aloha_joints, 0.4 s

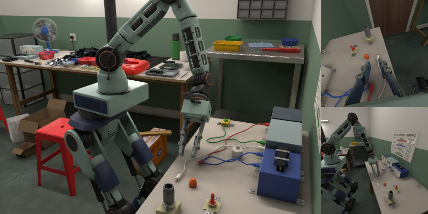R joints -28 42 -20 121 112 -39 -29, 479 -129 855, 19 -73 -66, -97 -24 -1, 30. Torso joints 328. Camera 906 -906 1359, -53 77 -36, 83 56 -2
[-0.495, 0.729, -0.354, 2.120, 1.955, -0.680, -0.499, 0.22, 0.328]

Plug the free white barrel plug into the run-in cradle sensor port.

[-0.405, 0.818, -0.344, 2.028, 2.053, -0.697, -0.523, 0.22, 0.329]
